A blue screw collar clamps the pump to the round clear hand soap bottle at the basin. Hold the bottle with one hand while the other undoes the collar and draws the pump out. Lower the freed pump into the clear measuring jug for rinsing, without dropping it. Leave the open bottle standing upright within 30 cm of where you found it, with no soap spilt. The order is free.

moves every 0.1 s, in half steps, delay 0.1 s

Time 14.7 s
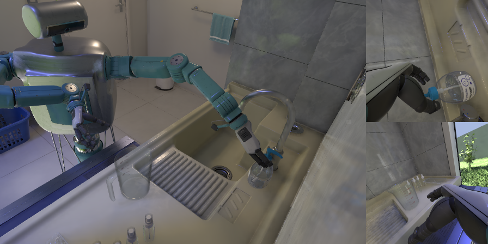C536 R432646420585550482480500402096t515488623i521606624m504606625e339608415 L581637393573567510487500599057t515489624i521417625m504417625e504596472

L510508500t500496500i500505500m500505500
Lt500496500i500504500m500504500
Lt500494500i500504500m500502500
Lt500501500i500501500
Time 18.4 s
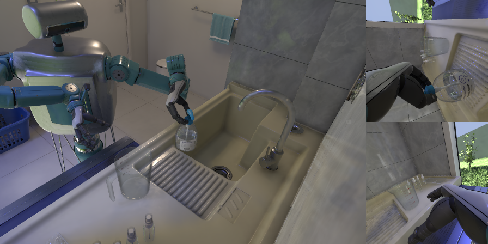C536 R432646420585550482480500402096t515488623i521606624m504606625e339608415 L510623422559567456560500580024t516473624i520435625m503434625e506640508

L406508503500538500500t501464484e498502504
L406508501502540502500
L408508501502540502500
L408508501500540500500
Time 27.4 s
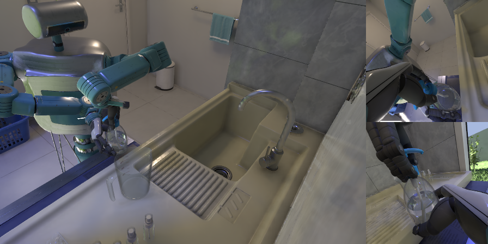C536 R448657419585550481482494402075t515506624i521600626m503591625e352615421 L447630419500600500504500400026t515475625i521432626m504435625e482578452

Lt504464484i499526490m501509496
L500500500500492500500t504463483i498529488m501511496
Ri499481503 L500500500500478500500t504464484m500510497
L502498502500456500500
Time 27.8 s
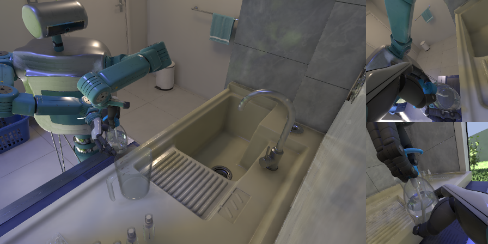C536 R448657419585549481482494402075t515506624i521600626m504591625e353615421 L447630419500600500506500400023t515472624i522433626m505436623e482578452

L502498502500432500500
L500498500498414500500
L500500500498404500500t512467486i496524490
L500498500500396500500t517470488i496521492m500510496
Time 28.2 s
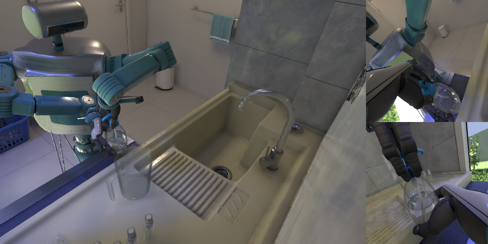C536 R448657419585549481482494402074t514506624i520599626m504592626e352615421 L447630419500600500548500413021t505471623i524436625m504435625e487578457

L500498500500392502500t523474492i497516494m500509497
L500496498498392502500t527477493i498513495m500509497
L500498498498392500500t523484496i498510497m500506498
Rt506541493m500481498 L500498502500394500500t512484496i498513497m500502500
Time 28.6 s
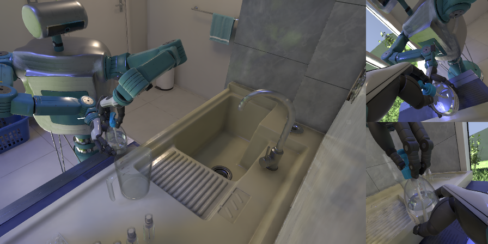C536 R448657419585549482483494402074t514506624i520600626m504592626e352615421 L447630419500600500595500469023t512472624i522434625m504436624e498580472

L500498502500394500500t505480494i499518495m500501500
L500500502498394500500t502478493i499521493m500502499e517500582
L498500502498394500500t501478493
L498498502498396500500
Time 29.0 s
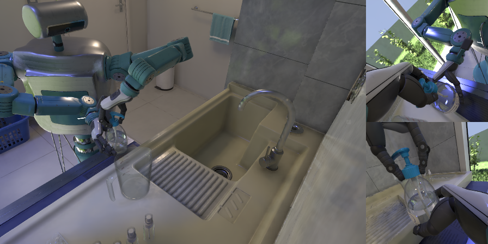C536 R448657419585549481482494402074t514506624i520599626m504592626e353615421 L448630419500600501590499545023t520472624i520432626m504437624e504582489

L498498502498398500500t502475491i500522492m501503499
L498500502500402500500t502473490i500523492
L500500502500406498500
R500498500500500502500 L500500502500408498500e378380509
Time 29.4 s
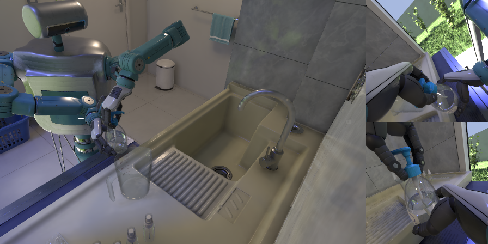C536 R448657419585549481482494402074t515506624i520600626m504592626e352615421 L447629419499600500536500593023t518473624i520432626m504437624e496567500

L500500502500408498500e402418487
R500498500 L500500502500406498500e442458459
Ri501483503m500482498 L502502500500402498500t504475491i500522493e475488432
L500500498500396498500e491506406
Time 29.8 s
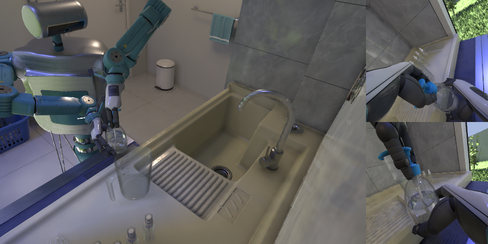C536 R448657419585549481482494402074t516506624i519600626m503591626e352615421 L447629419499600501470499596023t516472624i521432626m504437624e477550498

L500500498500394498500e497524386
L498500500500394498500t504476492i498521493m500503499e499538378
L500500500500394498500t504477492i497520493e501552378
L500500500502394498500e503564386
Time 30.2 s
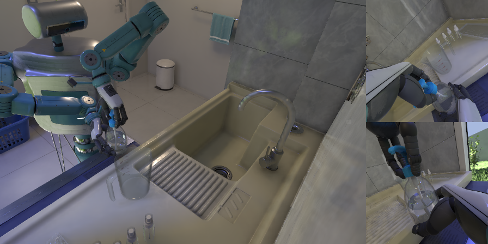C536 R448657419585550482482494402074t516506624i519600626m503591626e352615421 L447629419499600499413499549023t515472624i523433626m504436624e476554477

Rt502541493 L498502500502394500500t505478493e503572398
L498502500502398500500t504481494i499517495m500503499e503572416
L500500500502430498500t502492498i500507498m500501500e499548448
L500500502502470498500t499500500i501500500m500499500
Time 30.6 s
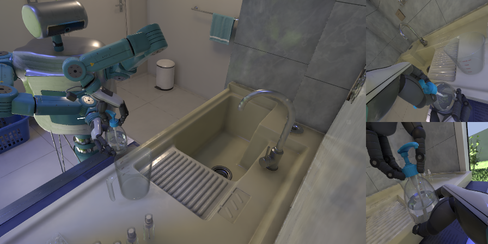C536 R448657419585550482482494402074t515506624i520600626m503592626e352615421 L447629419499600499403499475023t515473624i521433626m504436624e477567457

Lt500501500i500499500
Lt500501500i500498500m500498500
Lt500502500i500498500m500497500
Lt500504500i500496500m500495500
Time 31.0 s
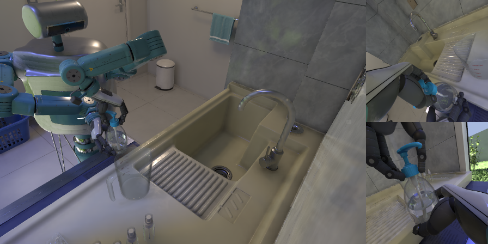C536 R448657419585550482482494402074t515506624i520600626m503592626e352615421 L447629419500600499407500463027t515475624i522430626m504435624e477570454

L500500500t501508500i499493500m500491501
Lt501506500i499495500
Li499498499
Lt500501500
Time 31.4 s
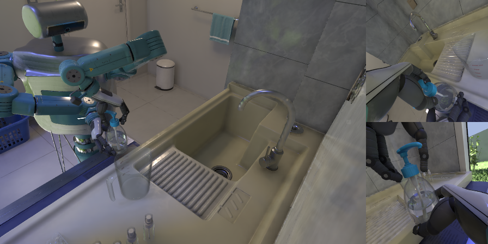C536 R448657419585550481482494402074t515506624i520600626m503592626e353615421 L447629419500600500407500463040t515481624i521424626m504427625e477570454

hold
L500500500500502500500
L500500500500536500500e506488516
L500500500500582500500
L500498502500608500500
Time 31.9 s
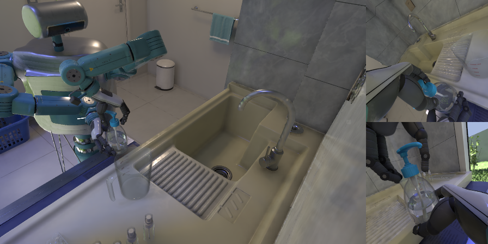C536 R448657419585550481482494402074t515506624i520600626m503592626e353615421 L447629419500600500404500472042t515482624i521425625m504425625e477569455

L500498500500614500500e561520551
L500500500500614500500
L500500500500614500500
L500500502500614500500e581568573
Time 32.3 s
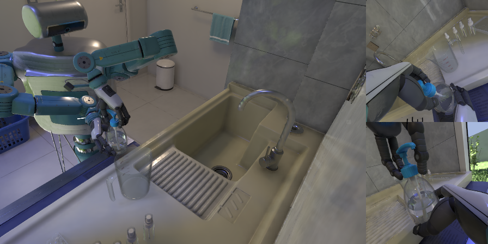C536 R448657419585550481482494402074t514506624i520600626m503592626e353615421 L447629419500600500413500550042t515482624i521425625m504425625e489572466

L500500502500614500500t500499500
L502500500500612502500
L500500500502614502500
L500500500500612502500
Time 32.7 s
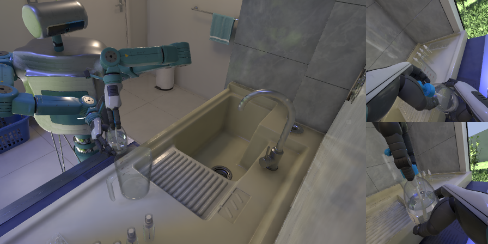C536 R448657419585550481482494402074t514506624i520600626m503592626e353615421 L447629419500600500478500598042t515481624i521425625m504425625e504587481

L502500500500610502500t499500500
L502500500500608502500e510540510
L500500498502608502500
L500500498502610502500
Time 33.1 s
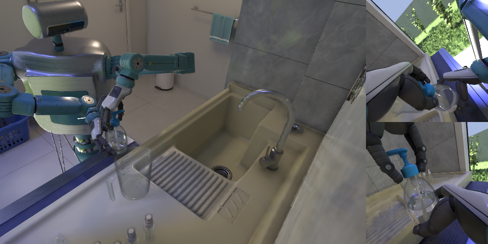C536 R448657419585550481482494402074t515506624i520600626m503592626e353615421 L447629419501600500555500584042t515482624i521425625m504425625e509598489

L500498498500614502500
L500498500500616500500
L498500498502614500500e469480416
L496500498502614500500
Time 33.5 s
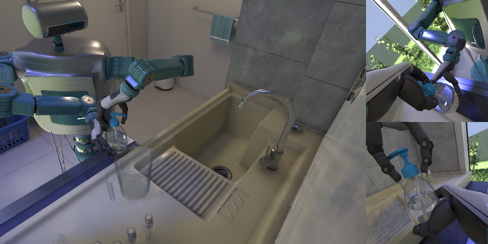C536 R448657419585550481482494402074t515506624i520600626m503592626e352615421 L448629419501600499598500517042t515482624i521425625m504425625e507596480

L498500500502616500500
L498500500502616500500e441466413
L498500500502614498500e437456427
L498498500502586498500
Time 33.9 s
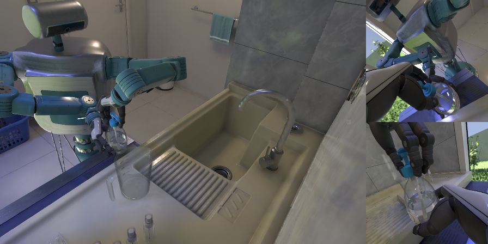C536 R448657419585550481482494402074t515506624i520600626m503592626e353615421 L447629419499600499579500439042t515482624i521425625m504425625e498591462

L498498502502542498500
hold
hold
hold
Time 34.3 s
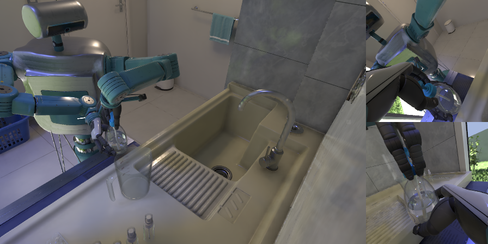C536 R448657419585550481482494402074t515506624i520600626m503592626e353615421 L447629419499600500550500413042t515482624i521425625m504425625e491588455

hold
L500500500500506500500
L500500500500534500500e480482488
L500500500500562500500t501500500
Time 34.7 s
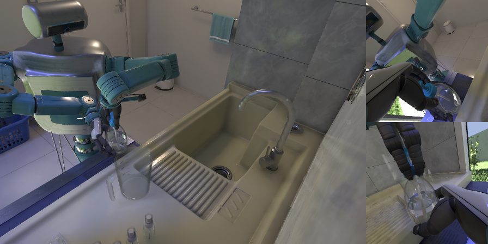C536 R448657419585550481482494402074t515506624i520600626m503592626e353615421 L447629419500600500547500411042t515482624i521425625m504425625e491587455

L498498500500578498500e458468476
L498500500500582498500e450446485
L500498502500582500500e450438495
L500500502500570500500t499500500e464454502
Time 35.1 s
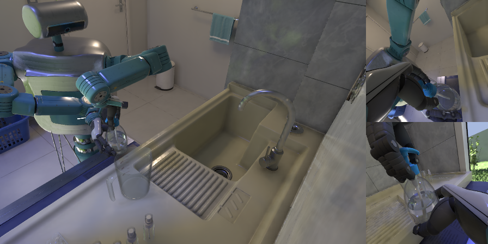C536 R448657419585550481482494402074t515506624i520600626m503592626e353615421 L447629419500600500493500400042t516482624i521425625m504425625e483580451

L500500500500518500500
L500500500500464500500
L498498498500452500500
L498498498500468500500
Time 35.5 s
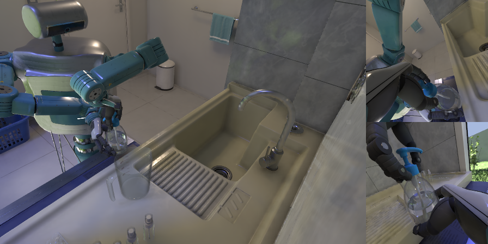C536 R448657419585550481482494402074t514506624i520600626m503592626e353615421 L447629419500600500489500401042t515482624i521425625m504425625e479574451

L496500498500486500500
hold
hold
Lt500497500i500502500m500503500
Lt500492500i500507500m500509500
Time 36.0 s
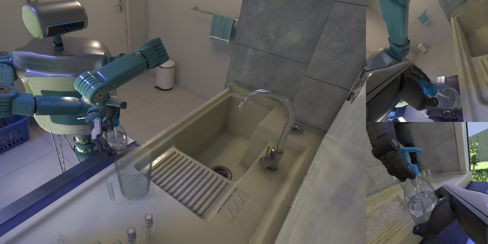C536 R448657419585550481482494402074t514506624i520600626m503592626e353615421 L447629419500600500498500400042t515482624i521425625m504425625e479575452

Lt500488500i500511500m500512500
Li500511500m500505500
Lt500501500i501500500m500502500
Lt501487496i500508497m501503498
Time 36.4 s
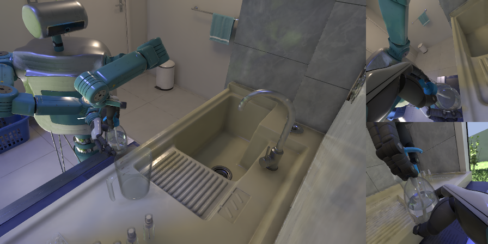C536 R448657419585550481482494402074t514506624i520600626m503592626e353615421 L447629419500600500498500400026t515474625i521431626m504435625e479575452

Lt503473490i499517494m501508496
Lt504463484i499524491m501511495
L500500502500492500500i499525491
L500498502500456500500t504471489i499522493m500508498
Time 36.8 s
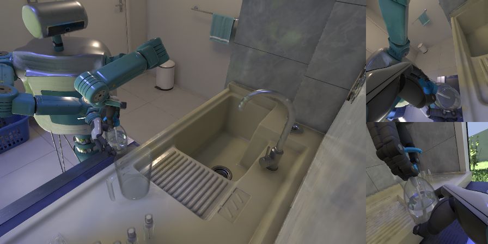C536 R448657419585550481482494402074t514506624i520600626m503592626e353615421 L447629419500600500498500400022t515471624i521432625m504438624e479575452

L502498500498418500500t504476492i499520494m500506499e542518526
L502498500498398500500t506475491m500506498e558526541
L502500502500392500500t506473490i499520493
L500498502500392500500
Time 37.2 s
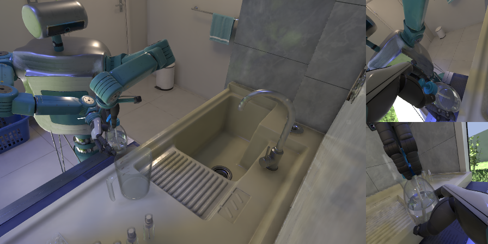C536 R448657419585550481482494402074t513506624i521600626m503592626e353615421 L447629419500600499546499411021t513471624i522432625m504438624e486578457

L500498502500392502500
L500498502500392502500t507475491i498519494
L500498502500392502500
Rt507542493 L498498502500392500500t507476492i498518494m500504498
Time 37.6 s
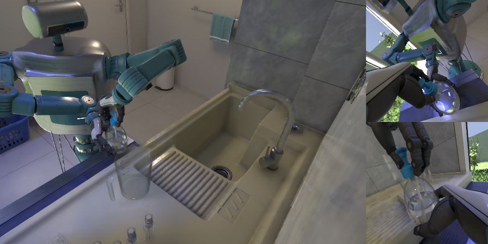C536 R448657419585550481482493402074t513506624i521599626m504592626e353615421 L447629419501600500595499469021t513471624i522432625m504438624e497580472

L498498502500392500500
L498498502498394502500t506477492
L498498502498394502500i499518495
L498498502498394500500t506476492e485456564
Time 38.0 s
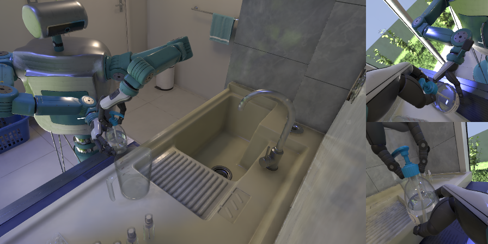C536 R448657419585549481482493402074t514506624i520600626m504592626e353615421 L447629418501600500589499545021t514472624i521432625m504439624e504581489

L496498502498396500500
L496498502498400500500e422384543
L498500502498402500500
L498500502500404500500t505478492i500518494m500503499e384388507
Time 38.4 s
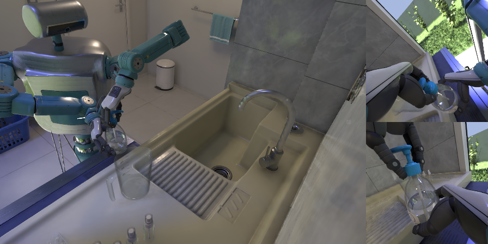C536 R448657419585549481482494402074t516506625i520600626m504592626e352615421 L447629419500600500535500594022t515472624i521432625m504439624e496566500

L498500502500408500500e416430481
L500500500500406500500e446464455
L500500498498400500500t506476492e469484430
Rt502542492 L498500498498396498500e485504402
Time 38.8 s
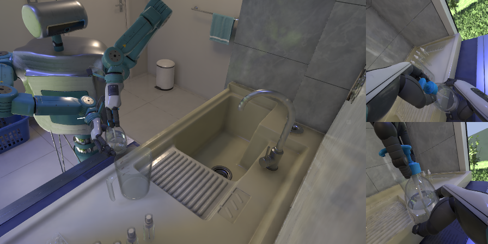C536 R448657419585549481482494402074t516506625i519600626m503592626e352615421 L447629419499600501468499595022t514472624i522432625m504439624e478550497

L498500500500394498500e495524384
L498500500500392500500t506475491i499519494m501504499e499544376
Rt500541492 L498500498500392500500e501558376
L498500498502394500500e503570384
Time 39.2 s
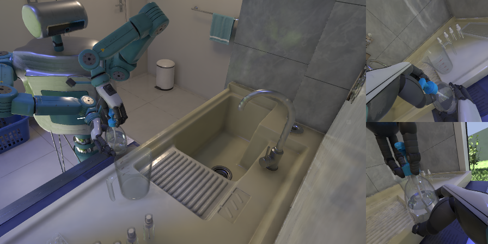C536 R448657419585549481482495402074t517507625i519600626m503592626e352615421 L447628419499600499411500546021t515472624i522432625m504439624e476554476

L498500500502394500500e503576398
Rt502543490i501470501m502480496 L500500500502408498500t506476492i498519494e501564426
L500494500502448498500
L500490500
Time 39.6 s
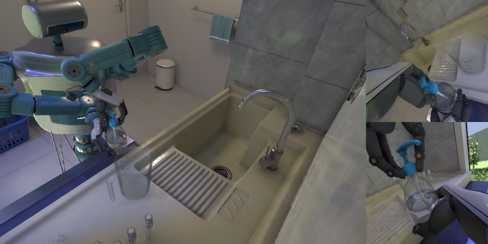C536 R448657419585550482482495402073t516507624i520599626m503592626e352615421 L447628419500600500403499474021t516471624i522432625m504439624e477568456

Rt503544490i500473500m501478497 Lt504478492i499519494m500503499
Lt503480494i499517495m500502500
L500498498500500500500t503478493i500519494m500502499
Lm500503499
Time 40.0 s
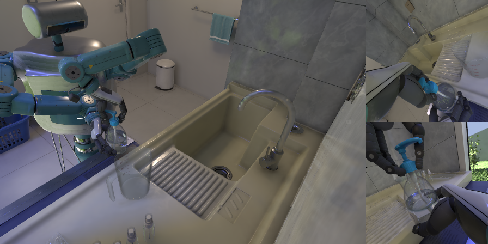C536 R448657419585550482482495402071t516507624i520594626m503592625e352615421 L447627419500600500405500467021t517471624i520431625m504439624e477569455

Lt503479493i500518494
L498496500500504500500m500502499
L498494498500510500500
L500488500500520500500
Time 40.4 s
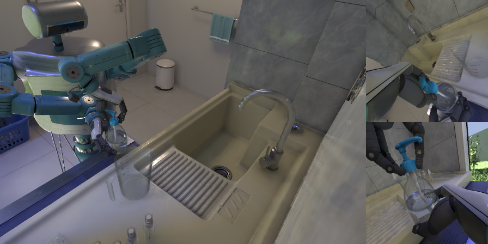C536 R448657419585550482482495402071t516507624i520594626m503592625e352615421 L447627419500600500405500468021t517471624i521431625m504439624e477568455

L500482500498526500500t503477492i499519494m500503499e500480522
L500472500500532500500i499520494e496470530
L500462500500536500500t502482494i499517495m501501499e498468536
L500448500500538500500t502484496i499515496m501500500
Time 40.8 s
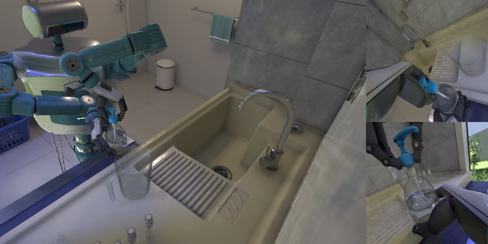C536 R448657419585550482482494402071t516507624i519594626m504592626e352615421 L447623419500600500401500485021t517471624i521431625m504439624e477565459

L500436502500538500500
L500428502500536500500t502484495e504476542
L500426500500536500500e502472546
L500424500500536500500e504480540
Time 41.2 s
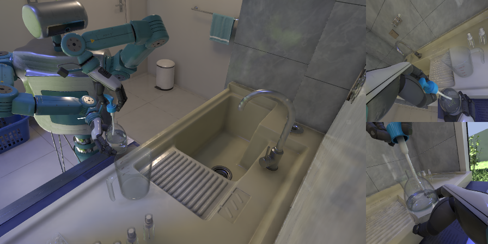C536 R448657419585550481482494402071t515507624i520594626m504592626e353615421 L447610419500600500401500513022t516472624i521431625m505438625e478560467

L500426500498538500500e506486538
L506436490498538500500t502481494i499517495m500503499e506488536
L512450478500538500500t501482494e508496524
L524474458500536500500e518512504
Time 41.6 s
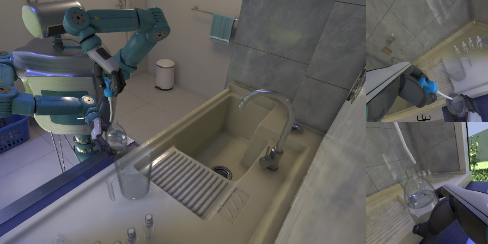C536 R448657419585550481482494402071t515507624i520594626m504592626e353615421 L447595418500600500408500539022t516471624i521431626m504438625e479556475

L537498438500536500500m500502499e528528490
L545514426500538500500t502479493i500519494m500503499
L547518422500538500500t502476492i500521493m500504499
L547518422498536500500t503474490i500523492m500505498
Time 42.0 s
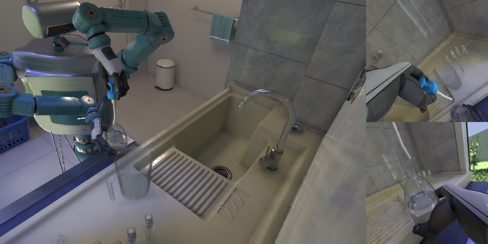C536 R448657419585550481482494402071t515507624i520594626m504592626e353615421 L454593406500600500422500562021t516471624i520431625m504438624e483560475

L547520420498536500500t503474490e526542474
L547520422498538500500t503475491i499522492e522542470
L545520424498536500500m501504498e516536472
L537514438498530500500t503477492i498521493m501503499
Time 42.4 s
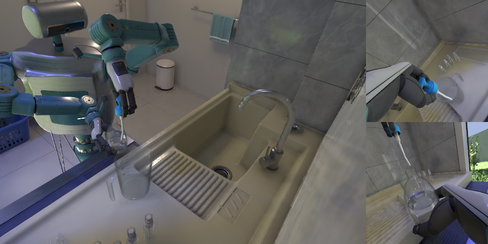C536 R448657419585550481482494402071t515507624i520594626m504592626e353615421 L464597390500600501441499581020t515471624i522431625m504439624e488568469

L526512452498522500500t504478492i498520493
L514508472498512500500m500502499
Lt503480493i499518494
L500500500t502486496i500514496m500499500
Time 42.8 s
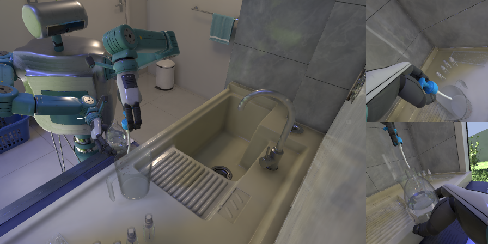C536 R448657419585550481482494402071t515507624i520594626m504592626e353615421 L470599380500600500455500590021t515471624i521432625m505439624e489572466

hold
hold
Lt502484496i499515496m500501500
Lt502483495i499516495
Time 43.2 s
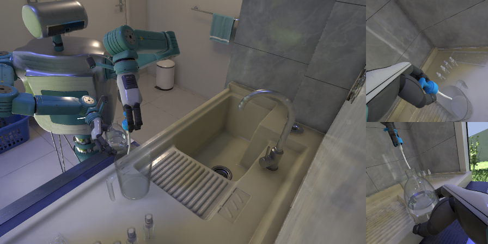C536 R448657419585550481482494402071t515507624i520594626m504592626e353615421 L470600380500600500455500590022t515472624i522431625m504438624e489572466

Lt503482495i498517495m500502500
L500498500500502500500m500502499
hold
L500500500500500500500
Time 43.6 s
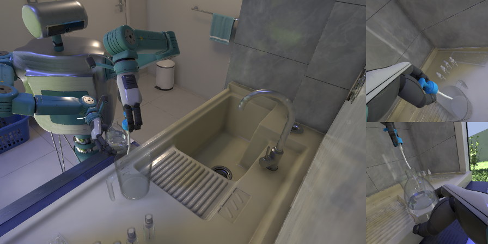C536 R448657419585550481482494402071t515507624i520594626m504592626e353615421 L470599380500600500456500590022t516471624i521431625m504439625e489572466

hold
hold
hold
hold
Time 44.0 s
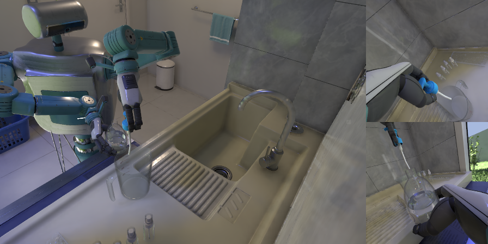C536 R448657419585550481482494402071t515507624i520594626m504592626e353615421 L471599379500600500456500590021t516472624i520431625m504439624e489572466

hold
hold
Lt501482494
hold
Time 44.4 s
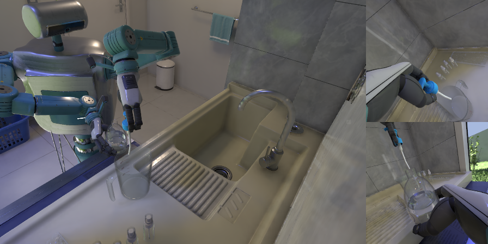C536 R448657419585550481482494402071t515507624i520594626m504592626e353615421 L470600379500600500456500590021t516472624i520431625m504439624e489572466

hold
hold
hold
Lt502482494m500501500
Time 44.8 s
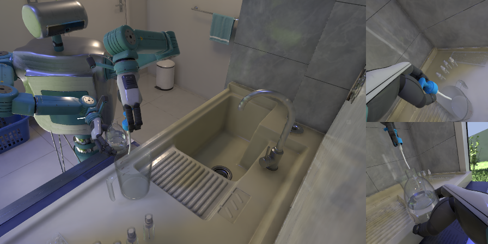C536 R448657419585550481482494402071t515507624i520594626m504592626e353615421 L470599379500600500456500590021t515471624i520431625m504439624e489572466

hold
hold
hold
hold
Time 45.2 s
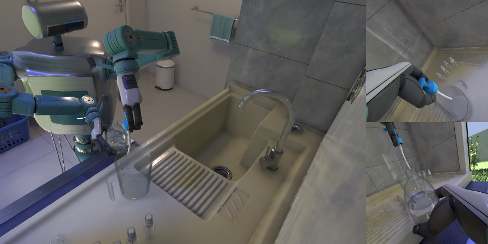C536 R448657419585550481482494402071t515507624i520594626m504592626e353615421 L470599379500600500456500590021t515471624i520431625m504438624e489572466

hold
L500522500
L500548500
L502576500
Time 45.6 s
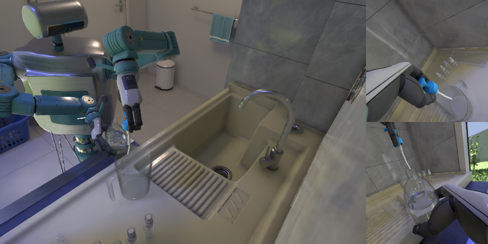C536 R448657419585550481482494402071t515507624i520594626m504592626e353615421 L470601379500600500456500590021t515471624i520431625m504438624e490573466

L502594498
L502606498e524542496
L500608500e524546496
L500598502
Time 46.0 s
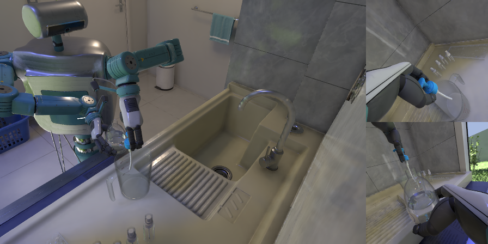C536 R448657419585550481482494402071t515507624i520594626m504592626e353615421 L471620379500600500456500590021t515471624i520431625m504438624e494579466

L500582502
L500560500
L500540500t501487496i500513496
L500520500t500495499i500505499m500501500
